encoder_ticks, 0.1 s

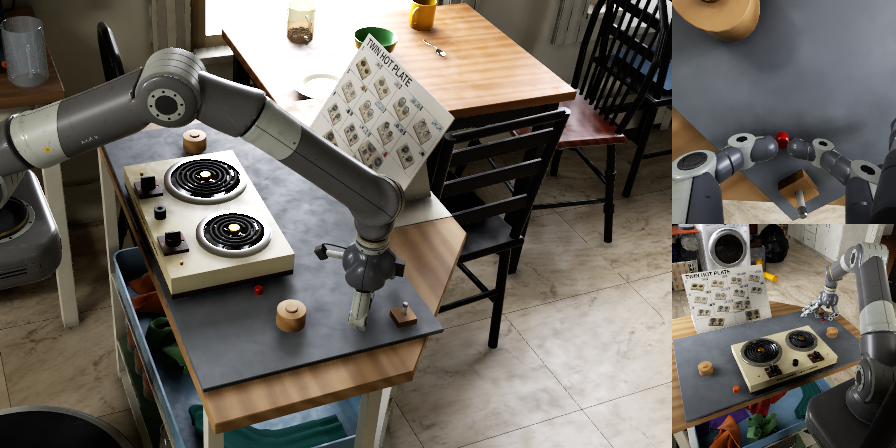R joints 31 53 4 71 -18 64 -95, 667 -316 883, 3 3 -100, 65 76 5, 9, tips 0 -19 158, 30 121 161, 0 13 160, -30 120 161. Torso joints 763. Base. Camera -41 -1405 2050, 40 70 -59, 89 -45 8
2398,2655,2091,2857,1845,2780,964,9,0,-19,158,30,121,161,0,13,160,-30,120,161,763,0,0,2048

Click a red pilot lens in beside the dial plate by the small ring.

2398,2654,2091,2858,1845,2780,964,0,0,-16,157,30,114,166,0,10,158,-30,113,166,763,0,0,2048
